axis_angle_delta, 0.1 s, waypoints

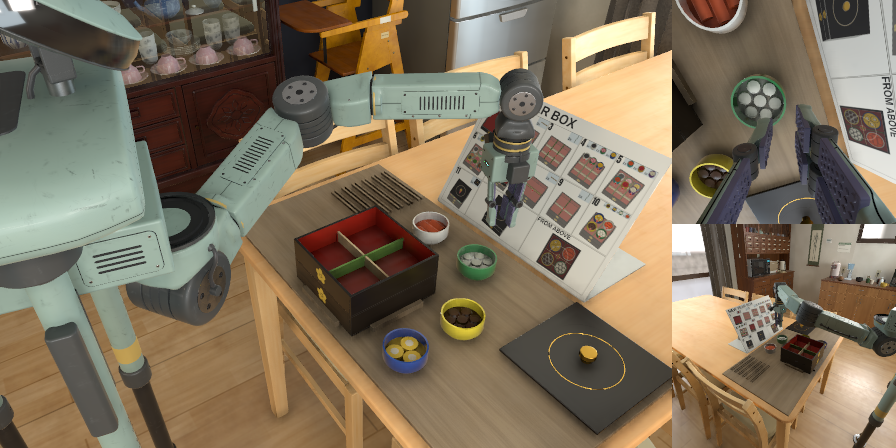R 822 90 851, 0 0 -100, 99 -13 0, 21. Base. Camera 241 -670 1523, 25 76 -60, 94 -34 -3

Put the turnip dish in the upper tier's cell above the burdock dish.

position: 0.0 0.0 -0.8; rotation: -0.32 0.88 -0.34 0.3
base: 0.0 0.0 0.0
